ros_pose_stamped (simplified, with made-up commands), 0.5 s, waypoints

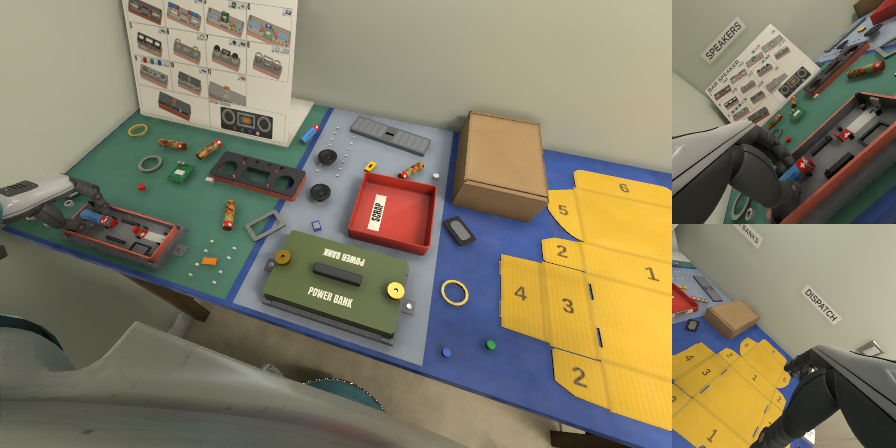R 314 -453 313, 0 0 -100, 100 0 0, 96, tips 15 -12 123, 21 106 124, 4 106 125. L 304 553 32, 19 0 -98, -98 -1 -19, 18, tips 14 -29 124, 24 -62 125, 8 -62 125. Base. Head 18 57. Camera 158 22 468, 52 17 -84, 31 -95 0
right_pose: {position: {x: 0.3143, y: -0.4529, z: 0.3130}, orientation: {x: -0.708, y: -0.707, z: 0.000, w: 0.001}}
right_gripper: {position: 0.0960}
right_thumb: {thumb_x: 0.0150, thumb_y: -0.0120, thumb_z: 0.1231}
right_index: {index_x: 0.0212, index_y: 0.1056, index_z: 0.1243}
right_middle: {middle_x: 0.0040, middle_y: 0.1063, middle_z: 0.1253}
left_pose: {position: {x: 0.3035, y: 0.5528, z: 0.0318}, orientation: {x: -0.706, y: 0.702, z: -0.067, w: 0.065}}
left_gripper: {position: 0.0180}
left_thumb: {thumb_x: 0.0138, thumb_y: -0.0290, thumb_z: 0.1244}
left_index: {index_x: 0.0235, index_y: -0.0619, index_z: 0.1254}
left_middle: {middle_x: 0.0079, middle_y: -0.0621, middle_z: 0.1254}
base: {forward: 0.0000, left: 0.0000, turn_left: 0.000}
head: {pan: 0.315, tilt: 0.994}

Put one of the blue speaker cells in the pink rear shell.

right_pose: {position: {x: 0.3144, y: -0.4529, z: 0.3126}, orientation: {x: -0.708, y: -0.707, z: 0.000, w: 0.001}}
left_pose: {position: {x: 0.3035, y: 0.5528, z: 0.0632}, orientation: {x: -0.706, y: 0.702, z: -0.067, w: 0.065}}
left_gripper: {position: 0.0254}
left_thumb: {thumb_x: 0.0148, thumb_y: -0.0266, thumb_z: 0.1244}
left_index: {index_x: 0.0237, index_y: -0.0668, index_z: 0.1255}
left_middle: {middle_x: 0.0074, middle_y: -0.0669, middle_z: 0.1255}
